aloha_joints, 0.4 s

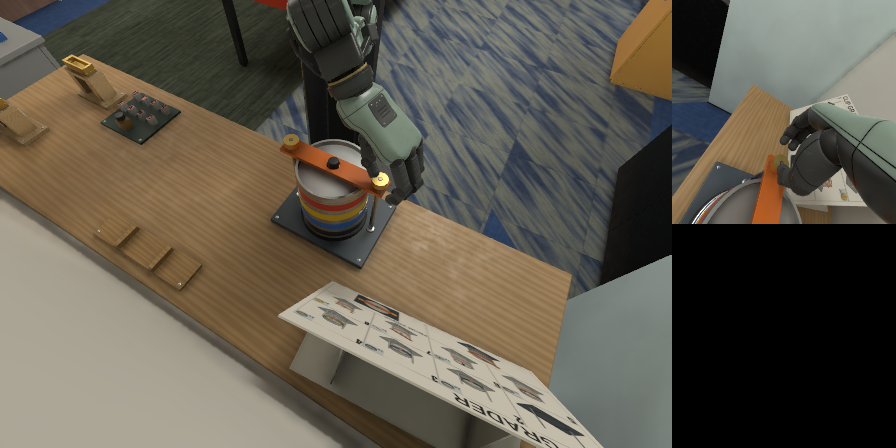R joints 24 11 116 32 -103 -47, 542 -82 219, 1 -1 -100, 81 59 0, 36, tips 13 40 144, 27 95 150, 5 96 150, -16 97 146. Torso joints 756. Base. Camera 867 -250 656, -48 12 -87, 24 97 0
[0.426, 0.184, 2.019, 0.563, -1.798, -0.815, 0.31, 0.013, 0.040, 0.144, 0.027, 0.095, 0.150, 0.005, 0.096, 0.150, -0.016, 0.097, 0.146, 0.756, 0.000, 0.000, 0.000]

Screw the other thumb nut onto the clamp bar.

[0.434, 0.174, 2.010, 0.567, -1.790, -0.826, 0.58, 0.018, 0.010, 0.149, 0.027, 0.095, 0.150, 0.005, 0.096, 0.150, -0.016, 0.097, 0.146, 0.756, 0.000, 0.000, -0.001]
